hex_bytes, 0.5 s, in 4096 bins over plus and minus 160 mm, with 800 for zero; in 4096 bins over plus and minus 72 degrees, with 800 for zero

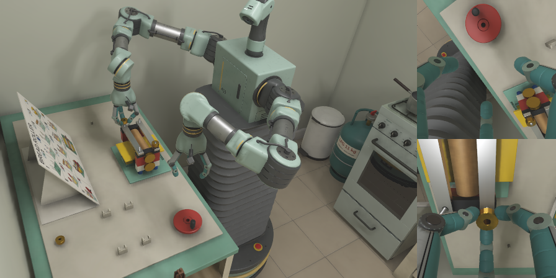R -252 860 1137, -1 100 1, -100 -1 1, 22, tips 0 -18 146, 17 10 146, -16 9 146. L 14 793 819, 0 100 0, -87 0 -50, 78, tips 0 47 146, 40 -24 147, -41 -23 147. Base. Camera 1847, 6 63 77, 100 -9 0

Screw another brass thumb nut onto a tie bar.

7FF802894800800800F40800800800800800800800800800800800800800800800729800800800800800800800800800800800800
